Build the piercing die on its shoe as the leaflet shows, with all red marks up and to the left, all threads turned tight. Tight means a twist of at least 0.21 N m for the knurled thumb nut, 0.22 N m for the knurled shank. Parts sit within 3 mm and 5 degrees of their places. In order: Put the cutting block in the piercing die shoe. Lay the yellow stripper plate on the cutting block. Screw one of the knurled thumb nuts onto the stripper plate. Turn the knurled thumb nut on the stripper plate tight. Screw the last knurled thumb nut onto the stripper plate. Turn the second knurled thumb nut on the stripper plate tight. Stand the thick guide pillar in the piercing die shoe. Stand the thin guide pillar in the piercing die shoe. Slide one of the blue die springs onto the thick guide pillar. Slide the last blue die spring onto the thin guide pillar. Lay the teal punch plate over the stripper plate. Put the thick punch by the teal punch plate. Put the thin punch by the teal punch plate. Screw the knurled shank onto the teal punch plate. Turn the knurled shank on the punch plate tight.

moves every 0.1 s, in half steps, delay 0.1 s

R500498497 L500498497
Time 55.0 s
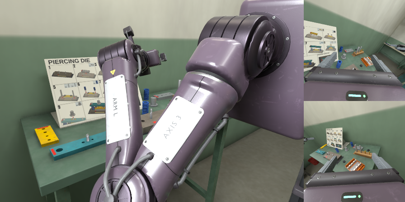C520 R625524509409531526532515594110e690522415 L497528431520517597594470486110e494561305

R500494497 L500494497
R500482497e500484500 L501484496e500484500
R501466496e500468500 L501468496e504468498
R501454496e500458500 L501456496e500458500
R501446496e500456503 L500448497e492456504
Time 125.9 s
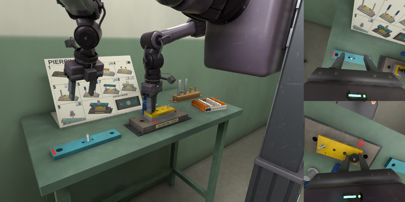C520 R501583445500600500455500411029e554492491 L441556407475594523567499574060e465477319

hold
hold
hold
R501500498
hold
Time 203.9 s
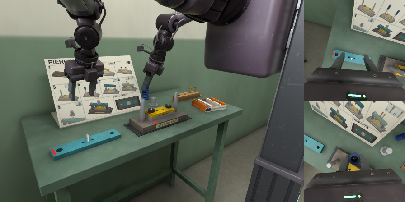C520 R492561461467594509527500596032e566468501 L441556407475594523567500574060e465477319

R499444416500488500500
R497462424500488500500
R498480437500490500500
R501504464500492500500
R503522490499492502500
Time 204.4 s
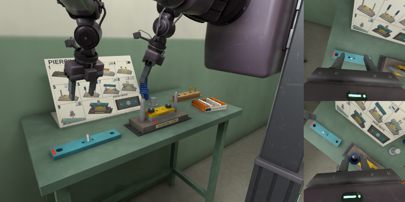C520 R491548438466594506515500599032e556462491 L441556407475594523567499574060e465477319

R504518501
hold
R503498500
hold
hold
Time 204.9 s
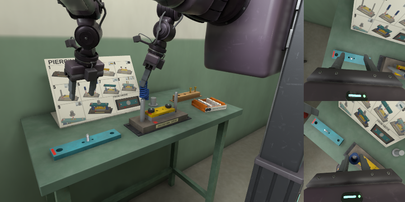C520 R491552438465594504513500599032e556464492 L441556408475594523567500574060e465477319

hold
R503504502
R504508501
R503510500
R503510500
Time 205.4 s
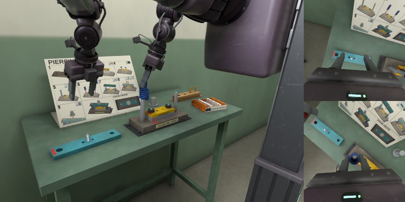C520 R491553438465594504513500599032e556465492 L441556408475594523567500574060e465477319

R503510500
R504510501
hold
hold
hold
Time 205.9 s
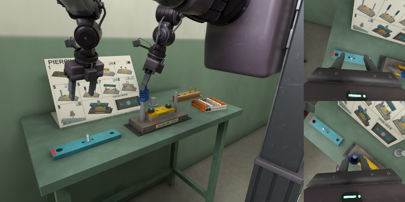C520 R491556438465594504513500599032e556466492 L441556407475594523567499574060e465477319

R504512498
R504528498
R503538500
R502540501
R503540500
